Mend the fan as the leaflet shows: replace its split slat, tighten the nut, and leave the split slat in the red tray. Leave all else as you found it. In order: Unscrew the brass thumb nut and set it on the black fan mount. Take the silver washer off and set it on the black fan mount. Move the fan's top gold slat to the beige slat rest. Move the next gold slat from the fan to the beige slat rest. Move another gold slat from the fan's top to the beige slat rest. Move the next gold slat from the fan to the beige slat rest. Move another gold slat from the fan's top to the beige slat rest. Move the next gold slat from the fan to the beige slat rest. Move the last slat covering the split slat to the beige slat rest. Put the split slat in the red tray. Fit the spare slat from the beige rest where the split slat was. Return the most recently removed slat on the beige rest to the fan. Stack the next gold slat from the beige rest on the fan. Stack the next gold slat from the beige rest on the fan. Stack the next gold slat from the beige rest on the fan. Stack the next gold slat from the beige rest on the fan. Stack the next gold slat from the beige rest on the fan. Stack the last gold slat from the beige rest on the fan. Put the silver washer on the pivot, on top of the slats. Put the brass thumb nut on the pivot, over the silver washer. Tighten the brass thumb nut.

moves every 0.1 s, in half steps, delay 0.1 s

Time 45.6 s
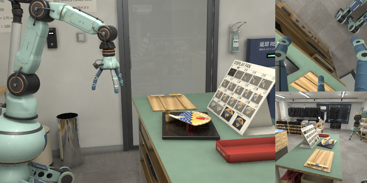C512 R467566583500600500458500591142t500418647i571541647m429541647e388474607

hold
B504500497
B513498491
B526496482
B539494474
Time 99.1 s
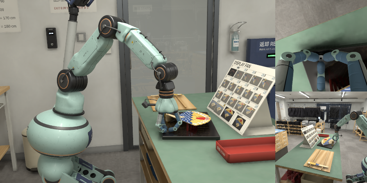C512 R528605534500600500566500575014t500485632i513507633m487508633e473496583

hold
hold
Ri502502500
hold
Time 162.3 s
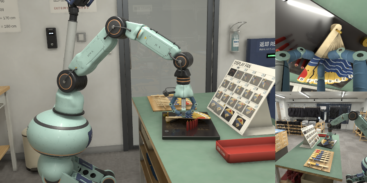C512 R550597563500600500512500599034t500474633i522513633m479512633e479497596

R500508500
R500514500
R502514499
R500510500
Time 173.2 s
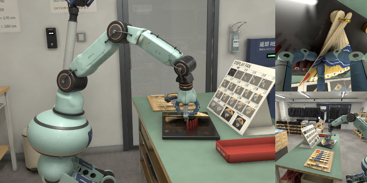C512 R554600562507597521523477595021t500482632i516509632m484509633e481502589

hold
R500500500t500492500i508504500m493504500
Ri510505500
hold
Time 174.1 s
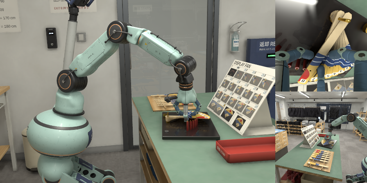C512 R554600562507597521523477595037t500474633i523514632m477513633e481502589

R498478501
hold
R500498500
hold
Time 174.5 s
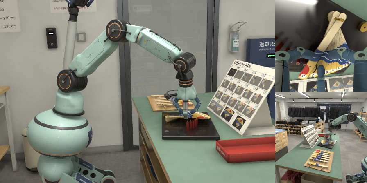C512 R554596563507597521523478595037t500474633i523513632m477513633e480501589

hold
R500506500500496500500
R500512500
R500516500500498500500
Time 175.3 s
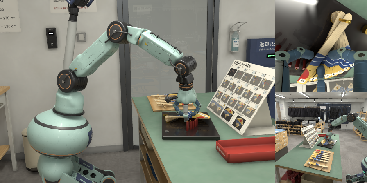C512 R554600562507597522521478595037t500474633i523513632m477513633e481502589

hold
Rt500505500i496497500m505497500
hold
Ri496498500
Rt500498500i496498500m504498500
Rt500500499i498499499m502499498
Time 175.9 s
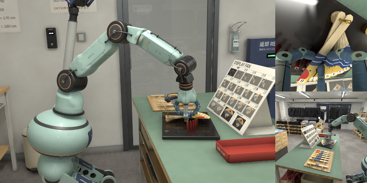C512 R554600562507597522521478595029t500477633i519512633m481511633e481502589

Rt500502498i497498498m504498497
hold
Rt500503499i498498499m503498499
hold
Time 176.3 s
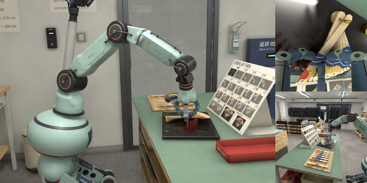C512 R554600562507597521521478595025t500477631i517510631m484510631e481502589

hold
Rt500503500i498498499m502498499
hold
hold
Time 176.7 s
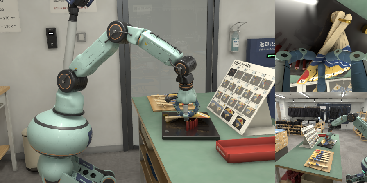C512 R554600562507597521521478595024t500478632i516510632m485510632e481502589

hold
hold
R500494500
R500484500
R500474500501500502500
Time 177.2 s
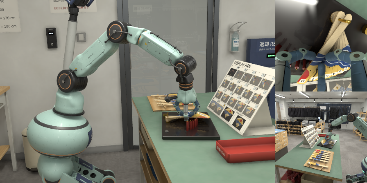C512 R554599562507597522521477595024t500478632i516510632m485510632e481502589

R500468500
R500464500501500502500
R500468500
R500480500501498502500
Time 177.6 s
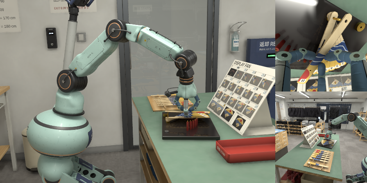C512 R554593562506597522522477595023t500478633i516510632m485510632e480500590

hold
hold
hold
R500498500
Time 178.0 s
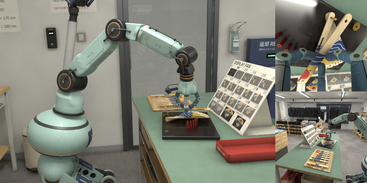C512 R554590562505597522521477595023t500478633i516510632m485510632e480500590

R501494504
R500486523500498500500
R496480550500494500500
R496486584500488500500
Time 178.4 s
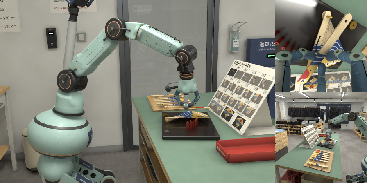C512 R554587568504597522519477596023t500478633i516510632m485510632e478497593

R495494612500484500500
R494500623500482500500
R494500629500482500500
R494500629501482502500
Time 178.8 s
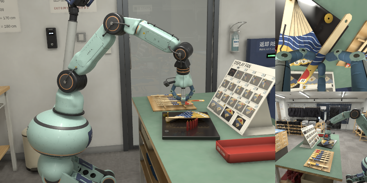C512 R553587590502598522508478597023t500478633i516510632m485510632e476492601

R494500627501482502500
R494504627502482499500
R495514618502484499500
R496542597503486501500
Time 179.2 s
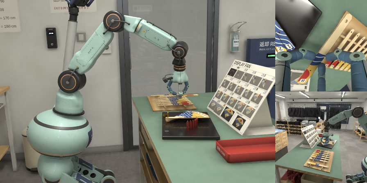C512 R551588618499598522495478597023t500478633i516510632m485510632e474489612

R498566568503490501500
R501570538
R500560513
R498544501499500498500
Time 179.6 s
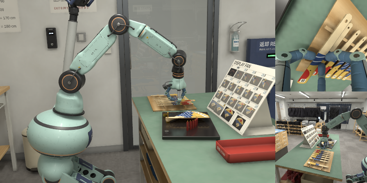C512 R551601631497597522489477597023t500478633i516510632m485510632e478493618

R500528500
R500512500
hold
hold
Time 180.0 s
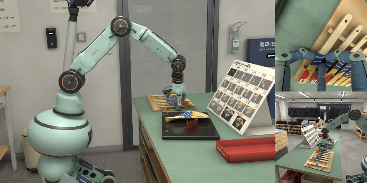C512 R551606631497597522489478597023t500478633i516510632m485510632e480495618

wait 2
Rt500501499i500499499m500499499
Rt500499499i504501500m496501500
Rt500497500i506502501m493502501
Rt500497500i506502501m493502501
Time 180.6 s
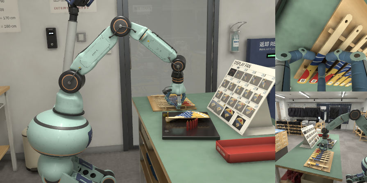C512 R551606631497597522489478597026t500477632i517511631m484511631e480495618

Ri504502501
hold
hold
hold
R500492500
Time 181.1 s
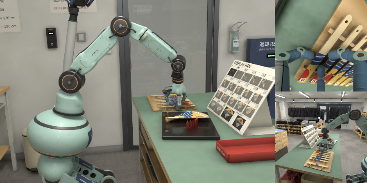C512 R551606631497597522489478597035t500474632i522513632m478513632e480495618

R500478500
R500450494
R498426484
R498422452496502499500
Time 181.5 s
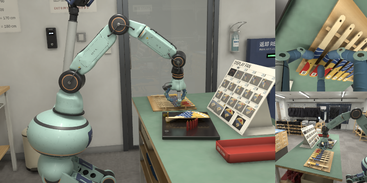C512 R551598630498597522489478597035t500474632i522513633m478513632e478493618

R499436418491504499500
R500462390489504500500
R498488374487504500500
R500500367485506501500
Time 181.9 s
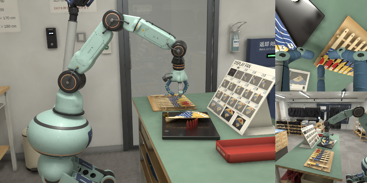C512 R550586607499599515492485599035t500474632i522513633m478513632e473488611

R499502365485506499500
R498502367485506499500
R498504367485506499500
R499524388487504500500
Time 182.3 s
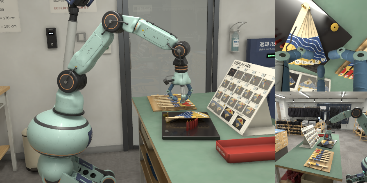C512 R550587578500600505496495600035t500474632i522513633m478513632e474491603

R499546413490504501500
R500552451492502501500
R500546481
R499528496
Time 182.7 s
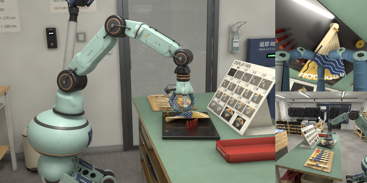C512 R550595565499600500498500600035t500474632i522513633m478513632e478495598

hold
hold
hold
R503508501
R503516501
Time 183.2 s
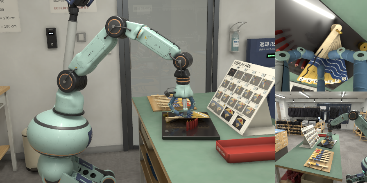C512 R550598565500600500498500600035t500474632i522513633m478513632e479496597

R500516500
R500510500
hold
R500504500i500500501
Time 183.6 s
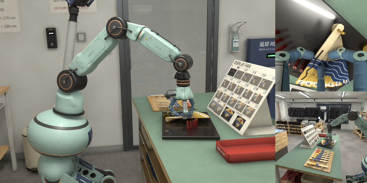C512 R550600565500600500498500600035t500474632i522513632m478512632e480497597

hold
Rm500501501
Rt500505501i496498501m504498501
hold
Rt500504500i496498500m504498500
Rt500504499i496498500m504498500
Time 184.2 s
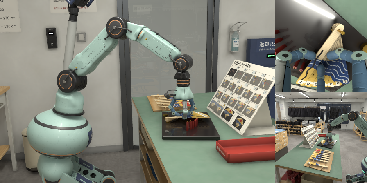C512 R550600565500600500498500600028t500478633i519511632m481511632e480497597

Rt500500499i499500500m501500500
Rt500501498i497498498m503498498
hold
Rt500502499i497498499m503498499
Ri498498500
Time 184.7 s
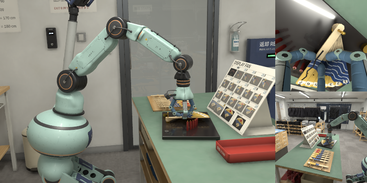C512 R550601565500600500498500600024t500479632i516510631m483510631e480497597

Ri499498500
Rm501498500
hold
R500494500
R500486500
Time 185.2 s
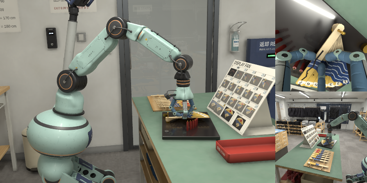C512 R550600565500600500498500600023t500479632i515510631m485510631e480497597

R499480498t500504499i499497499m501497499
R499476498
R500474500
R500474500
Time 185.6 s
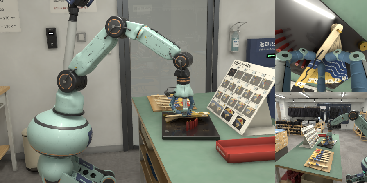C512 R550597565500600500498500600022t500479633i515510632m485510632e479496597

R500476500
R500480500
R500488500
hold
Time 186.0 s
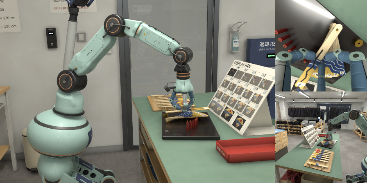C512 R550591565500600500498500600022t500479633i515509632m485510632e477494598

Rm500497500
R500500500
R500496500
R498480501
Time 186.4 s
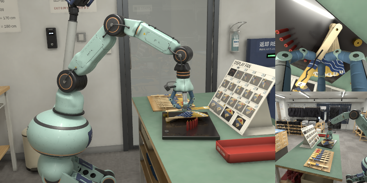C512 R550591565500600500498500600022t500479633i515509632m485510632e477494598

R499462503
R498454507500496500500t500504497i500498500m499497499
R495458510500492500500
R496476508
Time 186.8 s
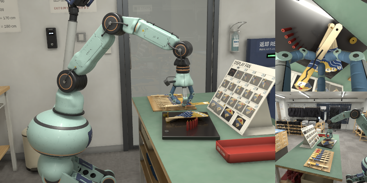C512 R550584566500600500497500600022t500479633i515509632m485510632e475492599

hold
hold
hold
hold
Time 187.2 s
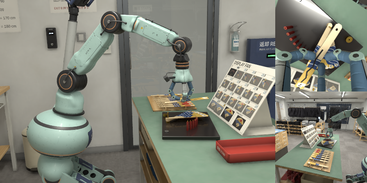C512 R549581567500600500495500600022t500479633i515509632m485510632e474491600

B500498500
B500495500
B500491500
B500487501
R499500498 B501483501
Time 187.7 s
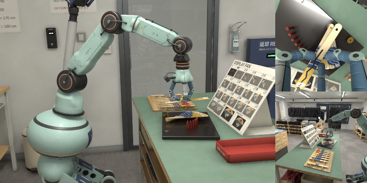C512 R550581565500600500495500600022t500479633i515509632m485510632e474491598

B501479501
B501477501
B500474501
B500471501
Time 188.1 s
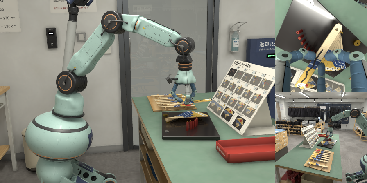C512 R552581555500600500494500600022t500479633i515509632m485510632e476491587

B501468501
B501466501
B501465501
B501464501
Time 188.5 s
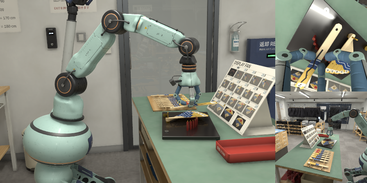C512 R554581543500600500494500600022t500479633i515509632m485510632e478491576

B501463501
B501462501
B501461501
B501462502
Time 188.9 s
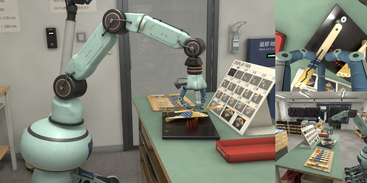C512 R557581528500600500494500600022t500479633i515509632m485510632e480491560

B501463502
B501464501
B501465501
B501467501
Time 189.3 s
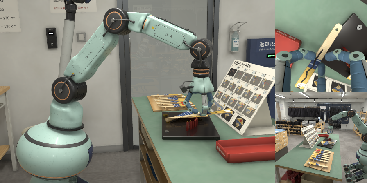C512 R560581512500600500493500600022t500479633i515509632m485510632e483491544

B500468501
B500470501
B501474501
B501477501
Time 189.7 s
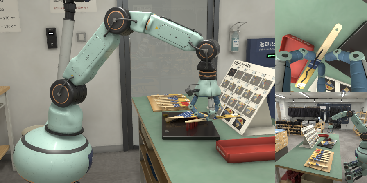C512 R562581498500600500493500600022t500479633i515509632m485510632e486491530

B501479501
B500482501
B500486500
B500490500
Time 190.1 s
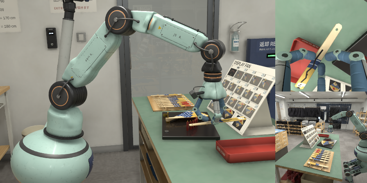C512 R564581490500600500493500600022t500479633i515509632m485510632e487491522

B500494500
hold
hold
hold
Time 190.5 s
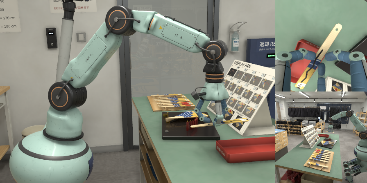C512 R564581487500600500493500600022t500479633i515509632m485510632e488491519

hold
hold
R515508499
R534516500500498500500
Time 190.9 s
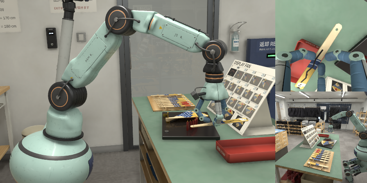C512 R565581487500600500493500600022t500479633i515509632m485510632e489492519

R552526500500496500500
R565532498500494500500
R573536497
R571536498499496498500
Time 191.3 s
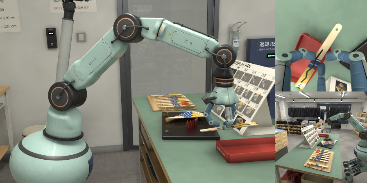C512 R575586487499600500490500599022t500479633i515509632m485510632e496499516

R558530498499496498500
R540520500501496497500
R521510501
hold
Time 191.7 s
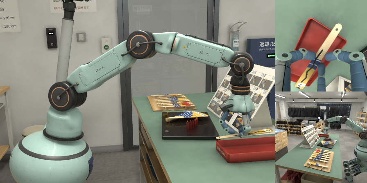C512 R587592486500600500487500599022t500479633i515509632m485510632e506513514

R500500500
hold
R502502499
R513506502498500501500
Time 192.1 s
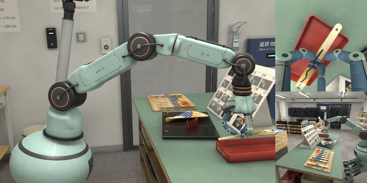C512 R588593486500600500487500599022t500479633i515509632m485510632e507514513

R525514505
R533524504496500499500
R530530503
R520536502497500499500
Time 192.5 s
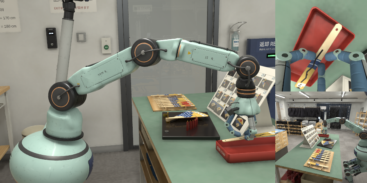C512 R593596487500600498487502599022t500479633i515509632m485510632e510521513

R509542501
R503538501
R500534500
R500520500
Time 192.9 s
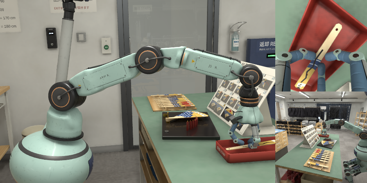C512 R595604487500600497487503599022t500479633i515509632m485510632e513526513

hold
hold
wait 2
R500502500
R500504500
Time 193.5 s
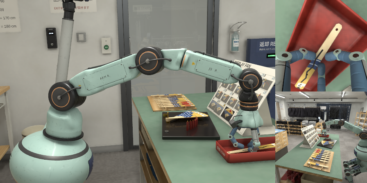C512 R595607487500600497487503599022t500479633i515509632m485510632e513527513

R500506500
R500508500
R500508500
R500506500
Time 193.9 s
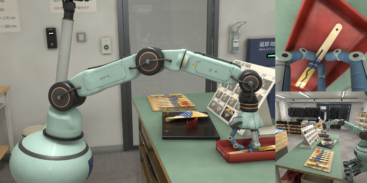C512 R595608487500600497487503599022t500479633i515509632m485510632e513527513

R500506500
R500508500
R500506500
hold
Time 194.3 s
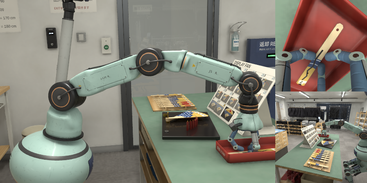C512 R595609487500600497487503599023t500479632i515509632m485510632e513528513

R500500500
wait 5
Rt500503499m500498500
Rt500501500i500499500m500499500
Rt500498500i502501500m498501500
Rt500496500i504502500m496502500
Rt500495500
